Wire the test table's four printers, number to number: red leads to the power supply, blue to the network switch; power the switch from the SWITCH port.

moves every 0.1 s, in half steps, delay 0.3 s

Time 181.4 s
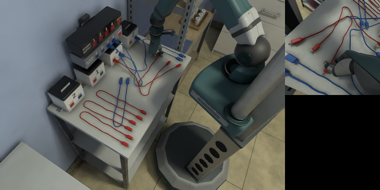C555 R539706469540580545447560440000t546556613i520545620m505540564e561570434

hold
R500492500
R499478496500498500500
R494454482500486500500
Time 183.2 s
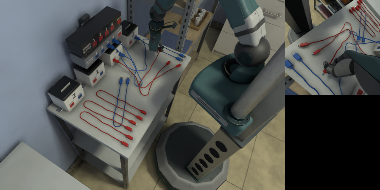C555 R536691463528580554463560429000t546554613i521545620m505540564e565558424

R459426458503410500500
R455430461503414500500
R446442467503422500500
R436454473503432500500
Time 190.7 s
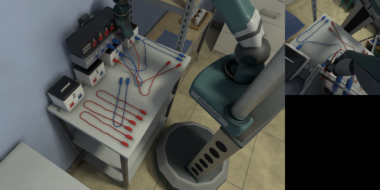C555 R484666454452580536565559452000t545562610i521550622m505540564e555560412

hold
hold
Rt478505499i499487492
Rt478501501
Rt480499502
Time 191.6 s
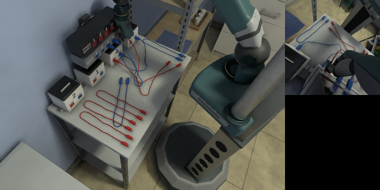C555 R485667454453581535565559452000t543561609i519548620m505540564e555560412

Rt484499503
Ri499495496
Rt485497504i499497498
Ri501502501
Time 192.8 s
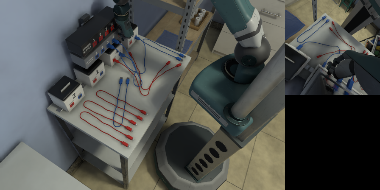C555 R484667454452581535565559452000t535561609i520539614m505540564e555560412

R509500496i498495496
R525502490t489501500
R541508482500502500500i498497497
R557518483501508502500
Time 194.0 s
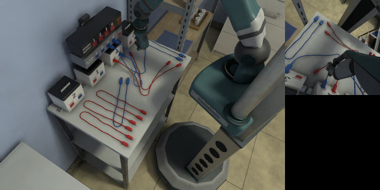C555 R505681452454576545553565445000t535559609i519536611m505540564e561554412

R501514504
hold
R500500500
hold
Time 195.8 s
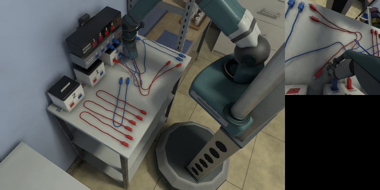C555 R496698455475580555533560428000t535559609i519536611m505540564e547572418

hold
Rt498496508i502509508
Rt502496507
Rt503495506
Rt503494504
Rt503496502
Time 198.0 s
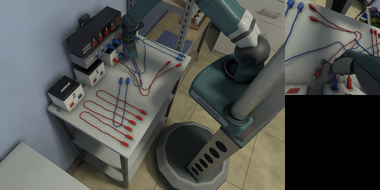C555 R496698455475580555533560427000t557554612i521545619m505540564e547572418

hold
hold
hold
hold
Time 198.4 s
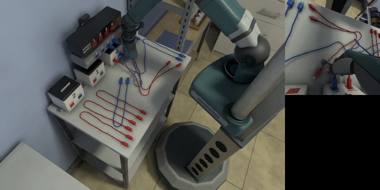C555 R496698455475580555533560427000t557553611i521545619m505540564e547572418

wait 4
R497504510501502502500t499501500
R493510520502504503500
R488520531505506506500
R486526535505508506500
R488528528505506506500
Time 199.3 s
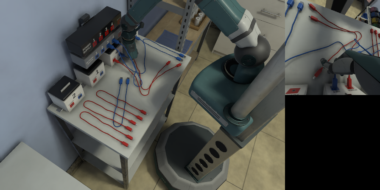C555 R496699455475580555533560427000t560554610i521545619m505540564e547573418

R493526518
R494518509
R498514507
R498512507
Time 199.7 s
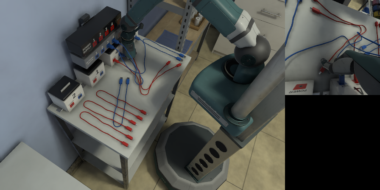C555 R493703461474577558527563427000t559554610i521545619m505540564e545577421

hold
hold
hold
R499502508
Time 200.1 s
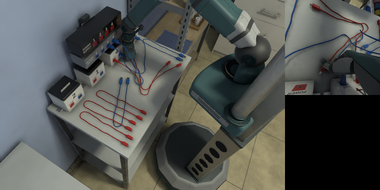C555 R493705461473577558527564428000t559554610i521545619m506539563e544579422

R501496509499502498500
R506498508
R510504510
R513508511500504500500
R511510512500508500500
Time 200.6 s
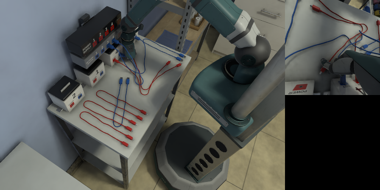C555 R493704462474577558527563427000t559554610i521545619m505540564e545578422

R510508507500510500500
R512504506500510500500
R515502507500512500500
R513502508500512500500
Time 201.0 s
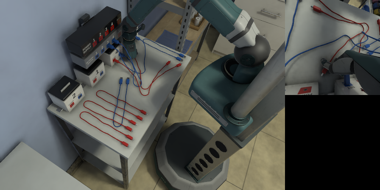C555 R495705463476577559525563427000t559554610i521545619m505540564e545578423

R505502504500510500500
hold
R497500500500502500500
hold
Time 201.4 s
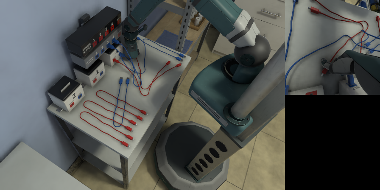C555 R498706465481578560519563425000t559554610i521545619m505540564e546578424

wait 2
R497500500
R496500501
R497500502
R498500507
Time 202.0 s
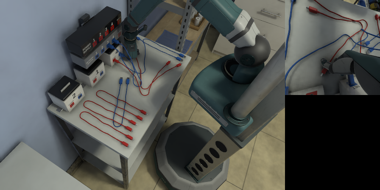C555 R498706465482578561517563424000t559554610i521545619m505540564e546579424

hold
hold
hold
Rt488506501
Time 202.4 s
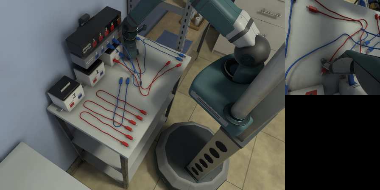C555 R497706465482578560517563424000t559554610i521545619m505540564e546579424

Rt484507501
Rt484507501
Rt485507500
Rt485508499
Rt485507500i500501501
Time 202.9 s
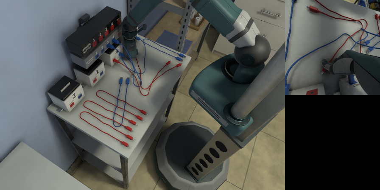C555 R497705466482578560517563424000t551556612i521545619m505540564e546579424

Rt486506500
Rt489503501
Rt490501502i500499500
Rt489498503i500498499
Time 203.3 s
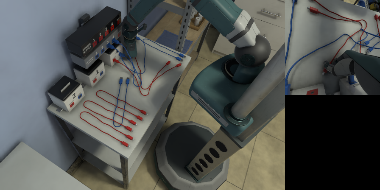C555 R497705466482578560517563424000t546557613i520545620m505540564e546579424

Rt489497504
Rt489496504i501499498
R498502501
R498496501
R500488500
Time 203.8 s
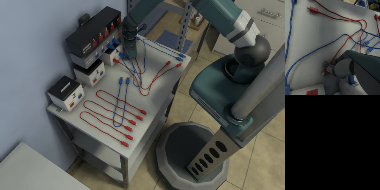C555 R497705466482578560517563424000t546555613i520544619m505540564e546579424

R506472495500498500500
R512460489500494500500
R517452483500490500500
R520450480500486500500
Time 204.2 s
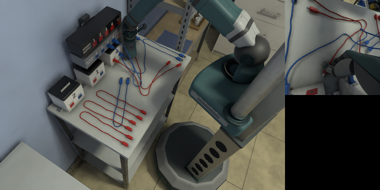C555 R497705466482578560517563424000t547553614i521543618m505540564e546578424

R517462485500488500500
R509478491
R502492496
hold
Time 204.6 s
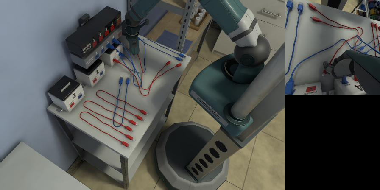C555 R500695463478577559522563426000t547553614i521543618m505540564e550570421

hold
hold
R504490495499494498500
R508474487499486498500
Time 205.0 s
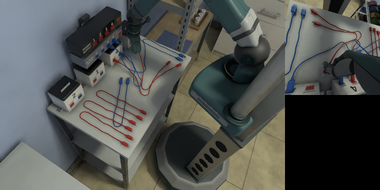C555 R501692461477577559524563426000t547553614i521543618m505540564e552567420

R511448475499476498500
R514428465499468496500
R509418459498460494500
R501418460498454494500
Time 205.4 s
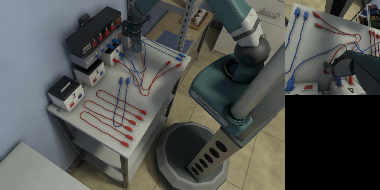C555 R502689460474578557529563428000t547553614i521543618m505540564e553565419

R484426465498454497500
R470440475498458497500
R454464491498470497500
R448488506499484498500
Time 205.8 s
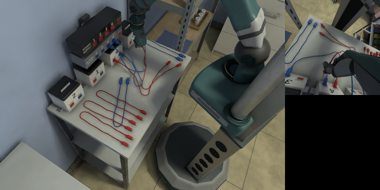C555 R503674452462579548548561437000t547553614i521543618m505540564e561554411

R453502514
R465504516
R478502511
R492502506500500500500
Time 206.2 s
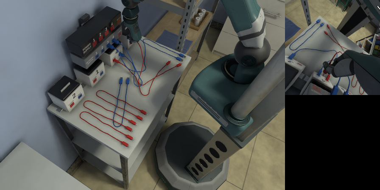C555 R494666449454580538562559449000t547553614i521543618m505540564e561553408

hold
R500500500
hold
hold
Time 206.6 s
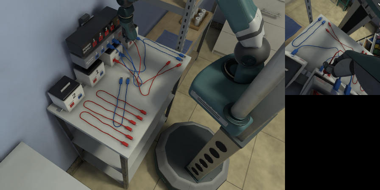C555 R490667451454581538562559449000t547553614i521543618m505540564e558556410

hold
R495500504501500502500
R488500507
R486500508
R488500507
R492500506
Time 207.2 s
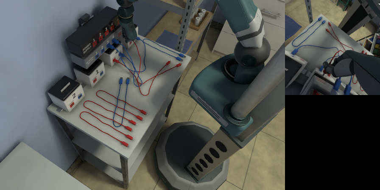C555 R489667451454580538562560449000t547553614i521543618m505540564e557557410

R492498506
R490500507
R490502507
R490504507
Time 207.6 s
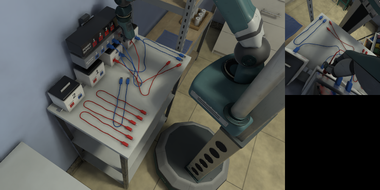C555 R487667452454580538562560449000t547553613i521543618m505540564e556558411

R488504507501500502500
R490502507
R492500506
hold
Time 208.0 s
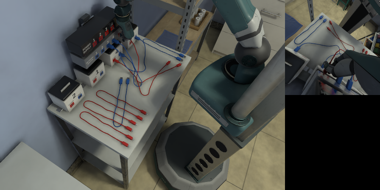C555 R486667453454580538562560449000t547554613i521544618m505540564e555559411

R492502506i499499501
Ri499497500
Rt488498504
R492504506t488500503i500498500
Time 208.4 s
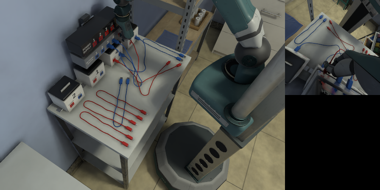C555 R485667453454580539561560449000t547555613i521545618m505540564e555559411

Rt488502502i500499501
Rt488503501
hold
hold
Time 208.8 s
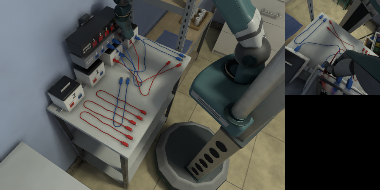C555 R485666453453580539561560449000t545556613i520545619m505540564e555559411

R490504507
R489506508
R487506509
hold
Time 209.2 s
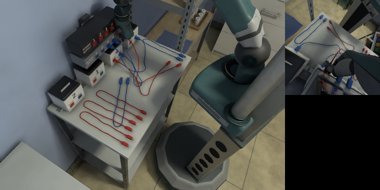C555 R485666453453580539561561449000t545558612i520546621m505540564e555559411

hold
hold
hold
hold
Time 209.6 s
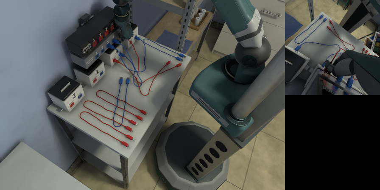C555 R484667453454580539561560449000t545560610i520547622m505540564e555560411

hold
R494504505
hold
hold
R497502502
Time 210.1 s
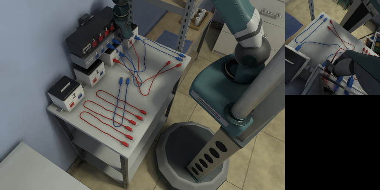C555 R484667454453580538561560449000t544561609i520546621m505540564e554560412

R501502502
R503502500
hold
R502502499
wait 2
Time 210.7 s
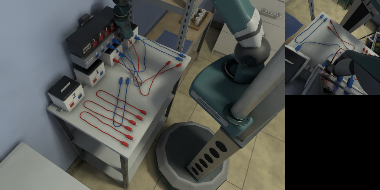C555 R484667454453580538561561449000t544560610i520546621m505540564e555560411

R502500499
hold
R503500500
R504500499
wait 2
Ri500502501
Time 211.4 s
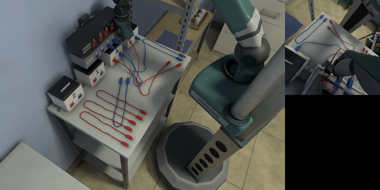C555 R485667454453580538562560449000t544559611i520544620m505540564e555559411

hold
hold
Rt509481507i501506501m500500507
Rt509475509
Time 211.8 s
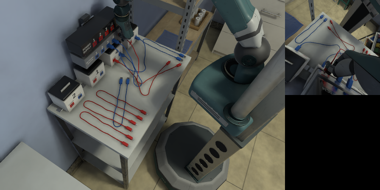C555 R485667453453580538562561450000t541559611i520542620m505540564e555559411

Rt508475508m501501507
Rt508491501i502506501m500501507
Rt509506496i502507502m500502508
Rt509512494m500502508
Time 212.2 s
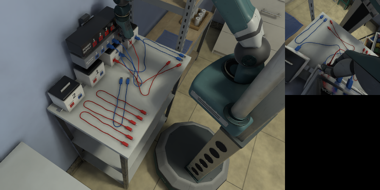C555 R485667453453580538562561450000t548541619i520544619m505540570e555559411

Rt509511492i501505503m500501506
Rt510508492i500501502m500500505
Rt510505493i499498501m500499505
Rt507503495i499497500m500499504
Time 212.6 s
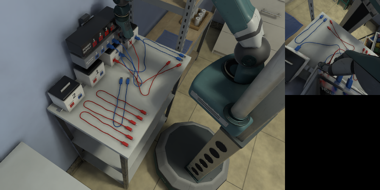C555 R485667453453580538562561450000t559544615i521546619m506542580e555559411

Ri499499501m500499504
Ri499501501m500499504
Ri500505502m500499507
R502496499500494500500i501508503m500499508
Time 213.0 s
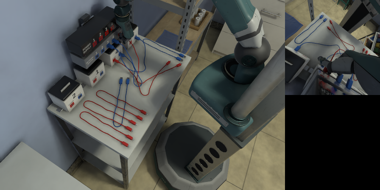C555 R485667453453580538562561449000t570550607i520543619m506541586e555559411

R506490495500488500500i503510503m500500508
R525484494505492506500i504510503m500501508
R542482497507500512500i504506501m500501508
R552492499508504514500i501501500m499501508
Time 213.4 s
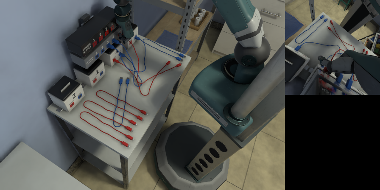C555 R485666453452580537563561451000t571551606i520546620m506539595e556559411

R548506502507506512500i498493498m499502508
R531516505t498500501i496490497m500502508
R511516505t494502502i498494498m500503507
R500512503500500500500t492503503i499499499m500504507
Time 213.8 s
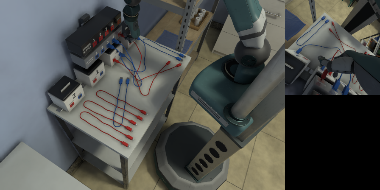C555 R493664452446574540558568454000t571551606i523551621m505541606e563552408

R498504501t492502503i500501501m500504506
Ri500501501m500502504
Rt497501501
hold
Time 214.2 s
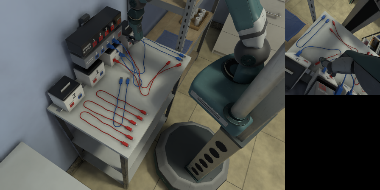C555 R495667453445572542556569454000t564553609i520544619m505545615e564551409

Rt499501500
R503500500t499500500
R509500499
R516500495500502500500
R536500488500506500500
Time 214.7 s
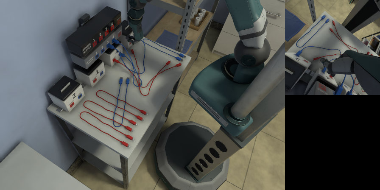C555 R495666453445572542556569454000t560554610i520545620m505546618e564551409

R555500480499510498500
R574498469496516498500
R582500460495522496500
R571508465495524496500
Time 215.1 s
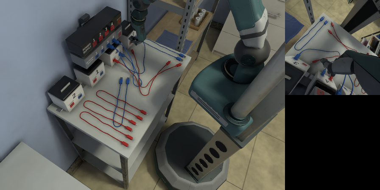C555 R499667452446572543555569453000t560554610i520545620m505546618e566549408

R547518480495526496500
R505536506494526495500
R468554531494526495500
R444566548495526494500
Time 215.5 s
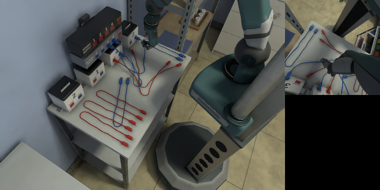C555 R515667445453574548549567444000t560554610i520545620m505546618e574544404

R433568554496528495500
R431568555496526495500
R436568552498524497500
R451564541499518498500
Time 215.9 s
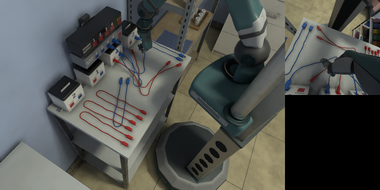C555 R510679452467578553539562432000t560554610i520545620m505546618e564551410

R467556526500512500500
R485542513
R495532504500502500500
R498518501
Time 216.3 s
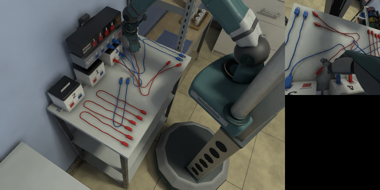C555 R498693461478580556529560426000t560554610i520545620m505546618e551568419

R500510500
hold
hold
hold
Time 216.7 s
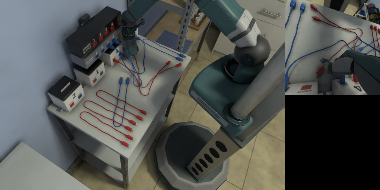C555 R497698462479580556528560425000t560554610i520545620m505546618e547574422

Rm500489489
Rm500482483
Rm500483482
Rm500490485
Rm500496489
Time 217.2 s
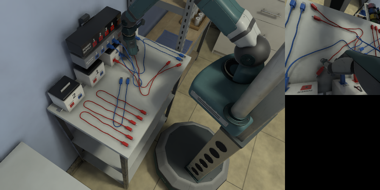C555 R497699462479580556528560425000t560554610i520545620m505543615e547575422

Rm500499491
Rm500501492
Rm500501493
Rm500502493
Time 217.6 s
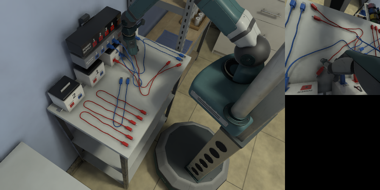C555 R497699462479580556528560425000t559554610i520545620m505526594e547574422

Rm500502493
Rm500503493
Rm500503493
hold
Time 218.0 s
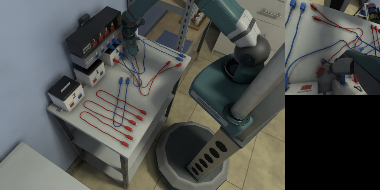C555 R497699462479580556528560425000t559554610i520545620m505527584e547574422

R498504507502502503500m500503496
R495510516505504506500m500503496
R493520525507506510500m500503496
R490526527508506511500m500503496
